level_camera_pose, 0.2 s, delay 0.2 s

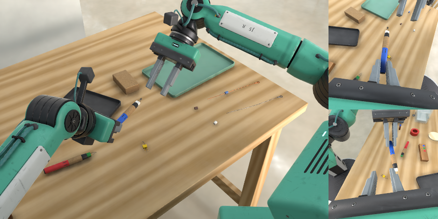R -16 535 658, -46 64 -62, -86 -14 49, 30. L -117 573 566, 36 71 60, 86 0 -51, 13. Camera 706, 0 68 73, 100 0 0
R496634415454564438414486549030 L471643392536571560586500449013

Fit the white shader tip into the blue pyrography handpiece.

R502632415455564438414486549030 L456644413537571560585500448000
